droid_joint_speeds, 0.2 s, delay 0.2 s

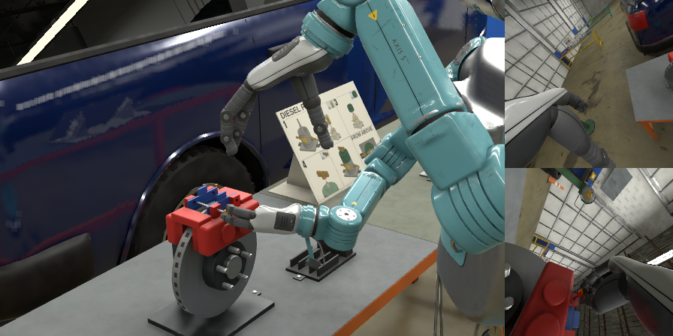R joints 37 26 -75 98 -66 -71 30, 541 -126 292, 82 -58 -3, 54 74 39, 0, tips 13 41 123, 25 62 126, 6 49 122. L joints 102 63 -47 107 83 -110 39, 420 342 608, 0 0 -100, -100 0 0, 96, tips 15 12 123, 21 -106 124, 4 -106 125. Torso joints 411. Base. Camera 377 1236 923, 8 -93 -36, -100 -7 -4

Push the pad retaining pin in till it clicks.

[0.01, 0.00, 0.01, -0.03, 0.01, 0.03, 0.03, 1.00, 0.000, 0.000, 0.000, 0.000, 0.000, 0.000, 0.000, 0.000, 0.000, 0.00, -0.01, 0.00, -0.01, 0.00, 0.00, 0.00, 0.00, 0.000, 0.000, 0.000, 0.000, 0.000, 0.000, 0.000, 0.000, 0.000, 0.000, 0.000, 0.000, 0.00]
